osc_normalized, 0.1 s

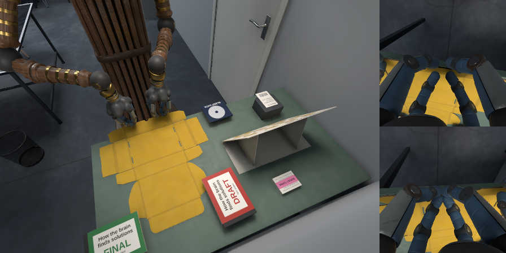R 467 -95 56, 13 17 -98, 68 70 21, 6, tips 0 -16 179, 12 -2 180, 1 10 181, -10 -1 181. L 462 63 56, 15 -17 -97, -72 66 -23, 25, tips 0 22 180, 22 0 179, 0 -22 179, -22 0 178. Base. Camera 1152 -17 849, -55 21 -81, 38 92 -2

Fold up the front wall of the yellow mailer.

[0.000, 0.000, 0.000, 0.000, 0.000, 0.000, 1.00, 0.000, 0.019, -0.001, 0.000, 0.000, 0.000, 0.000, 0.000, 0.000, 0.000, 0.000, 0.000, 0.000, 0.000, 0.000, 0.000, 0.000, 0.000, 0.75, 0.000, 0.000, 0.000, 0.000, 0.000, 0.000, 0.000, 0.000, 0.000, 0.000, 0.000, 0.000, 0.000, 0.000, 0.000]
